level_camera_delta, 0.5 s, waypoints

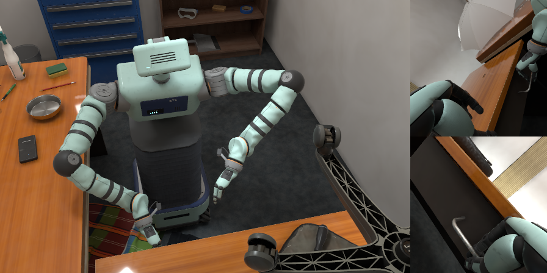R -167 1238 610, 16 94 -30, 43 -34 -83, 0, tips 13 32 104, 17 42 105, 3 36 103. L 51 1071 738, -16 94 -30, 44 34 83, 18, tips 13 -18 104, 13 -61 105, 5 -37 62. Camera 1256, 0 71 70, 100 0 0

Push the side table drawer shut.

R491455525500500500518t499491500i500514500m499516503 L500500501500500500501t500500500i500500500m500500500
